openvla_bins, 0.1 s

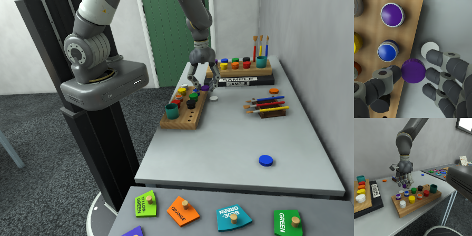R 129 -153 1031, 14 84 52, 99 -8 -15, 36, tips 0 -30 176, 30 28 178, 0 29 179, -30 28 178. Base. Camera 530, -14 -84 -53

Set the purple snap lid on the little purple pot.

122 118 142 128 125 126 35 128 128 128 128 128 128 128 128 128 128 128 128 128 128 128
